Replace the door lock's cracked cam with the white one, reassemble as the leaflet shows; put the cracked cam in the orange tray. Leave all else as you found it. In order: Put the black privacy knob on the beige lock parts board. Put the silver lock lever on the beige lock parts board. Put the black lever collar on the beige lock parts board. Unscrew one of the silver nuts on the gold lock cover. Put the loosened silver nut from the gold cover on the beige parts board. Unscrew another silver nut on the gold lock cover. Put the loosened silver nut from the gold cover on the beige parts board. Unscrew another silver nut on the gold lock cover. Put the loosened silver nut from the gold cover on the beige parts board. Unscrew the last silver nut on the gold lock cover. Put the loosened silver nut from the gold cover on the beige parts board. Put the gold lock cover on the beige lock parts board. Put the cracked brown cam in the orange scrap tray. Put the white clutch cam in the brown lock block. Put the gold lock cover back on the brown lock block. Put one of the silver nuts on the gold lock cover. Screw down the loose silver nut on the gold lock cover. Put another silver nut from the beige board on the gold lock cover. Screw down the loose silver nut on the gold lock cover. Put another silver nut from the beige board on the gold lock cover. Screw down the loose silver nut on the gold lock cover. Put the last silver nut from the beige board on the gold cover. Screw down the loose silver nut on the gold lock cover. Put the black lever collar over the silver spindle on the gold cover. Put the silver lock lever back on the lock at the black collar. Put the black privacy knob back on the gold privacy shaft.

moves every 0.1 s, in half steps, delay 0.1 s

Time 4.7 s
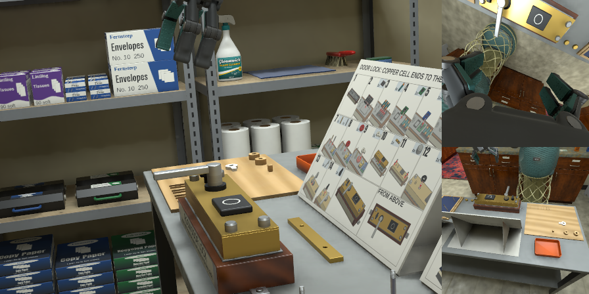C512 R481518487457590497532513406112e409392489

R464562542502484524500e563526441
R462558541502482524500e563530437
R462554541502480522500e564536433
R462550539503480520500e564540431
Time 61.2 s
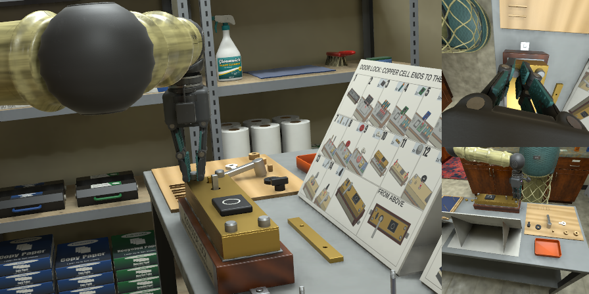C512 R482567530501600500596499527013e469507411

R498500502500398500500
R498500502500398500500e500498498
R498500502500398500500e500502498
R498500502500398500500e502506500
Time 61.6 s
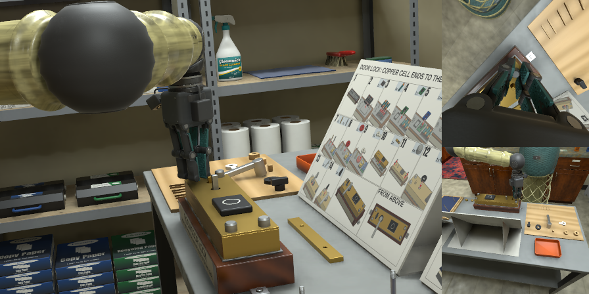C512 R482567530501600500551500586013e469507411

R498500502500398500500
R498500502500398500500e500498498
R498500502500398500500e500506500
R500498502500398500500e500502498
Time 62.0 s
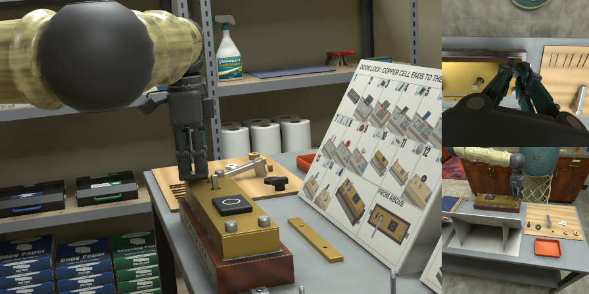C512 R481567530501600500487500599013e469507411

R500496502500398500500e500498498
R498496500500398500500e500500498
R498496500500400500500e498500500
R500496502500432500500
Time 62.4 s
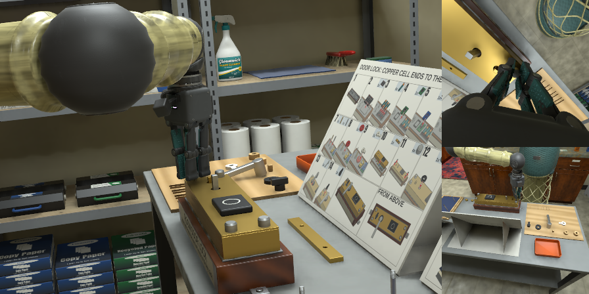C512 R481566530501600500418501557013e469506411

R500500500500474500500
hold
R498500500500500500500
hold
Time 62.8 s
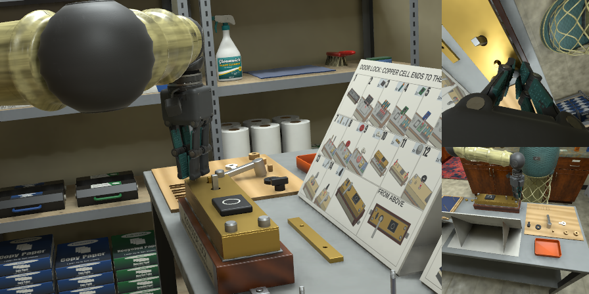C512 R481566530501600500415501553013e468506411

R500498502500500500505
R500490502500502500500
R501476504500504500500
R506464513500522500500
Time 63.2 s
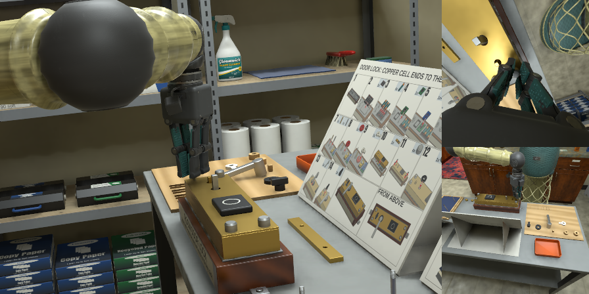C512 R482564531501600500416501554013e469505411

R515456528500548500500e515480530
R521468541498570500500e523488541
R524486549500582500500e524488549
R525502553500588500500e525492551
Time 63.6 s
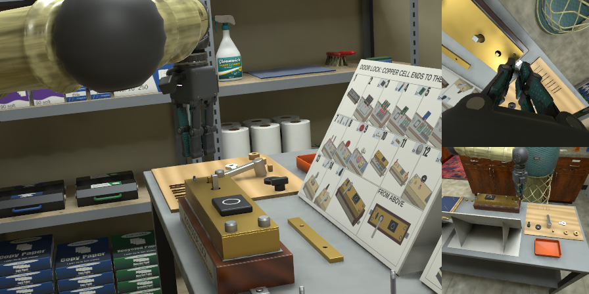C512 R487557540501600500457501590013e473501419

R527510552500590500500e523496553
R527514552500592500500e523502551
R527520552500592498500e523510551
R527526552500590498500e521508551
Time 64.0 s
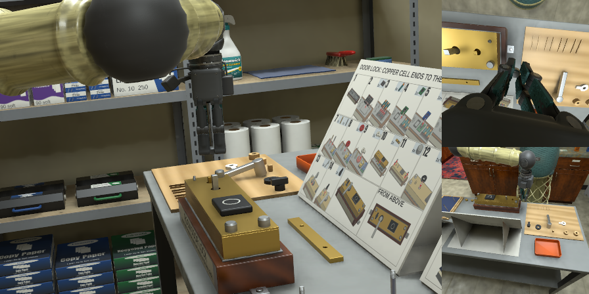C512 R492560550500600499516501599013e478502430

R525532553500590498500e518510550
R525534553500590498500e516512550
R527534552502590498500e516514550
R527540552502590500500e514522550
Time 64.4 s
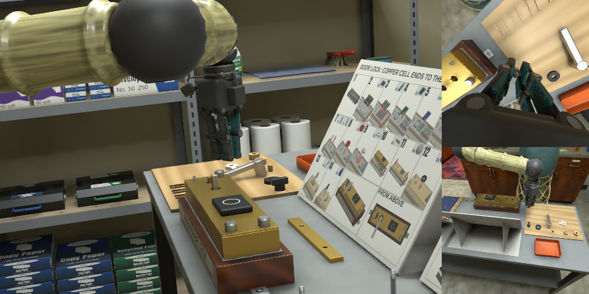C512 R499568562500600500580500560013e482504442

R527544552500590500500e515522552
R524554549500588498500e512532549
R524552547500582498500e510524547
R514554534500560498500
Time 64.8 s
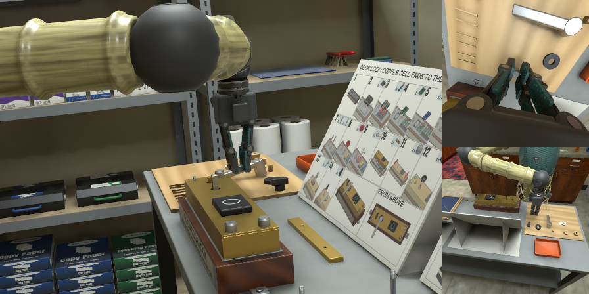C512 R503579572500600499600500508013e485510454

R510542521502538498500
R504532510502518500500e499522508
R500522502500506500500e500520502
R500510500
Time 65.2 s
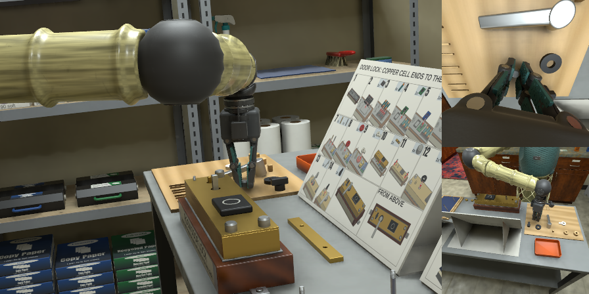C512 R505585574500600500600500490013e485513457

hold
R500500502
hold
hold
